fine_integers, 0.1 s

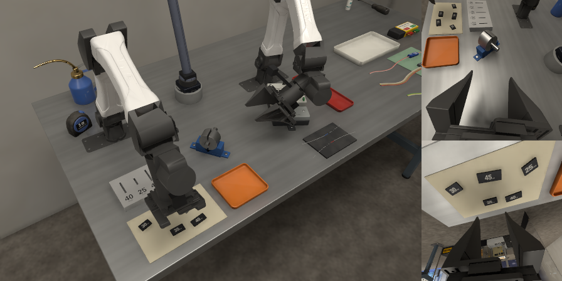R 461 -287 66, 33 3 -94, 1 100 4, 53. L 286 69 105, -16 -77 -62, -97 25 -6, 75. Camera 870 -440 731, -61 37 -70, 52 85 1
46119,-28695,6558,296,28079,508,5314,28596,6920,10491,14179,-18857,7515,7500

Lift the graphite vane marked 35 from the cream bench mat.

46575,-28645,6345,178,27897,457,5307,28595,6909,10491,14175,-18859,7512,7500
